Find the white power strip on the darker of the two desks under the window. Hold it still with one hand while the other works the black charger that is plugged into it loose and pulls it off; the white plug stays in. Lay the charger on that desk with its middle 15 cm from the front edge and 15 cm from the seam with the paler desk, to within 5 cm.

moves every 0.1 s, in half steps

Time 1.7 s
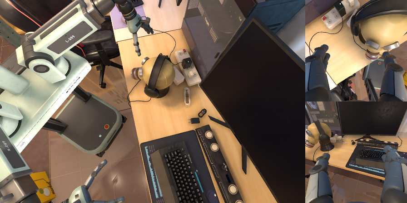C571 R462659224583523550553496415126t500425646i512574647m488574647e394643212 L490655386535593487464501407126t500575645i512426647m488426647e447608384

R500502500 L500502500
Rt500508503i500496502m500496502
Rt500532510i500481507m500481507
Rt500565508i500458510m500458510
Rt500589493i500446508m500446508
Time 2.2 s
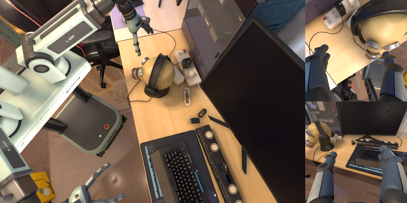C571 R462659224583523550553496415089t500452655i512558653m488558653e394643212 L490655386535593487464501407126t500575645i512426647m488426647e447608384

Rt500588476i500450502m500450502
Ri500468499m500468499
hold
Rt500518487
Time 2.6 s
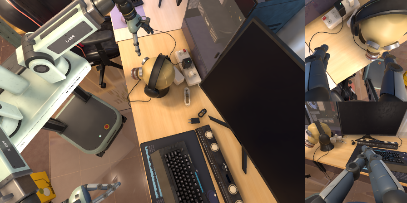C571 R462659224583523550553496415000t500521644i512523657m488523657e394643212 L490655386535593487464501407126t500575645i512426647m488426647e447608384

Rt500518488 Lt500499500i500501500m500501500
R502502509500498500500t500515489i500487499m500487499 L511498501500504500500t500488500i500512500m500512500
R502504524498494501500t500517487 L528494503502512499500
R505506550494490502500t500515488i500488499m500488499 L553486505503524497500t500489500i500511500m500511500
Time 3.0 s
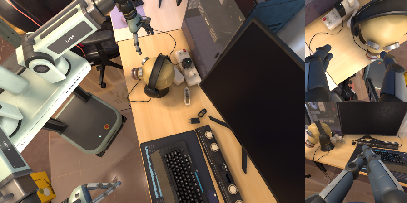C571 R462659225583523551553496416000t500520644i512523658m488523658e395643212 L491655386535593487462501407113t500566646i512435647m488435647e448607384

R505508579493484504500t500517486i500490499m500490499 L580480507503534495500t500492499i500511499m500511499
R505510601490478503500t500518485i500488498m500488498 L600476509505542493500t500494500i500511500m500511500
R505510620488474504500t500519484 L613474509505548491500t500494500i500511500m500511500
R505512630485472504500t500520483 L619474506505550491500t500494500i500511500m500511500
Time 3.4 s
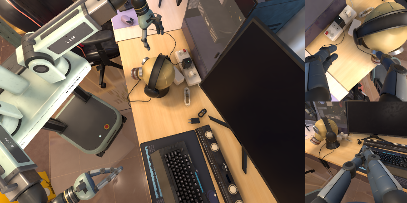C571 R463660239577527558562493422000t500519644i512522658m488522658e397642221 L505651387534592482444504417093t500558646i512447647m488447647e462603389

R503512634485470504500t500519484i500493499m500493499 L622476504507550489500t500493500i500505500m500505500
R503512637487470506500t500519483i500494500m500494500 L624480500507550489500t500492500i500505500m500505500
R503512637488468504500t500520482i500494500m500494500 L625484499507550489500i500501500m500501500
R504512638488468504500t500517485 L624486494507550489500t500490500i500512499m500512499
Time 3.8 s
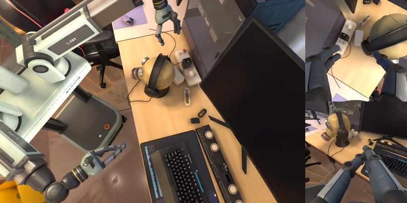C571 R463662261566534567574489433000t500522642i512526658m488526658e402640234 L524647387533591475424510436079t500550646i512454647m488454647e482600394

R504514638487468503500t500516485 L623488493506548488500t500498500i500501500m500501500
R503514637487470503500t500518483i500490499m500490499 L609492491505542491500t500498500i500503500m500503500
R503512637487470503500t500514486i500490499m500490499 L590496491504534492500i500496500m500496500
R502512635487472503500t500518483i500490499m500490499 L562500493502524493500i500497500m500497500
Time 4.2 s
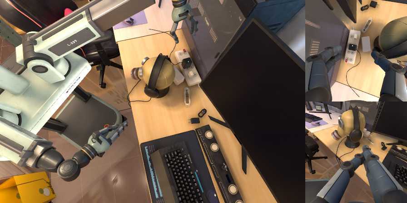C571 R463664283553540574584486447000t500520642i512524658m488524658e408639247 L542646386531590470411516456071t500546646i512458646m488458647e500598396

R500512636487472500500t500517483i500490499m500490499 L533500496
R497512632487474500500t500516485i500491499m500491499
R494512626489474499500t500515485
R493510606490480500500t500515485i500492499m500492499 L500502500500500500500
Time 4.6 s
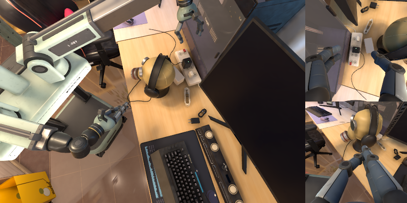C571 R463666304542546578591483461000t500519642i512522658m488522658e413638262 L546646386531590469409518462074t500546646i512455646m488455646e504598397

R493508583493484501500
R493506555494490499500t500516484i500493499m500493499
hold
L499500498
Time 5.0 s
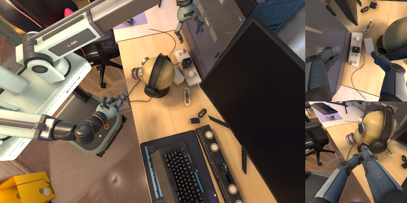C571 R462667315537549579593482468000t500517642i512521658m488521658e414637269 L546646386531590469409518462074t500546646i512455646m488455646e505598397

Rt500517483
Rt500517484
Rt500517484
Rt500519482
Rt500520481
Rt500519482
Rt500520481
R499504498t500518483 L499504498
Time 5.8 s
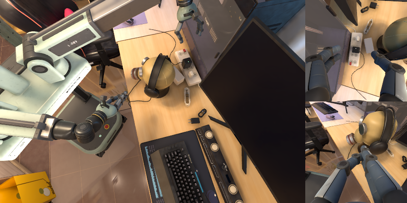C571 R461667315536549579593482469000t500516641i512520657m488520657e414637270 L546645386531590469409518462074t500546646i512455646m488455646e504598397

hold
hold
hold
hold
R500506500 L500504500
